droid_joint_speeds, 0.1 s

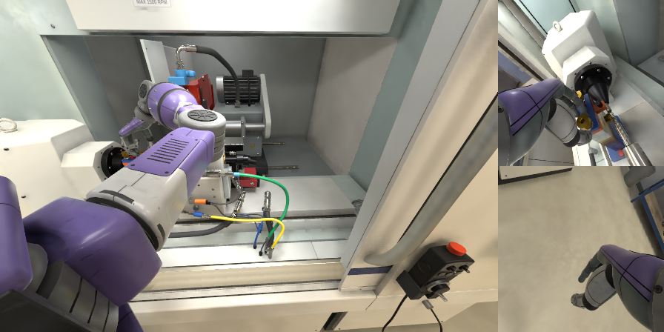R joints -26 11 12 85 -5 -51 33, 60 -372 640, -48 4 -88, 68 -62 -39, 13, tips 14 27 125, 15 67 125, 6 44 74, -10 40 66. L joints 99 22 79 63 -115 -75 49, 276 703 1182, 0 0 -100, 68 -74 0, 34, tips 15 -22 124, 24 -71 125, 6 -71 126, -10 -41 66. Torso joints 541. Base. Head 37 31. Camera 73 54 1458, 68 52 -52, 60 -80 0

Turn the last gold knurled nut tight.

[0.00, 0.00, 0.00, 0.00, 0.00, 0.00, 0.00, 0.86, 0.000, 0.000, 0.000, 0.000, 0.000, 0.000, 0.000, 0.000, 0.000, 0.000, 0.000, 0.000, 0.00, 0.00, 0.00, 0.00, 0.00, 0.00, 0.00, 0.75, 0.000, 0.000, 0.000, 0.000, 0.000, 0.000, 0.000, 0.000, 0.000, 0.000, 0.000, 0.000, 0.000, 0.000, 0.000, 0.00, 0.00, 0.00]
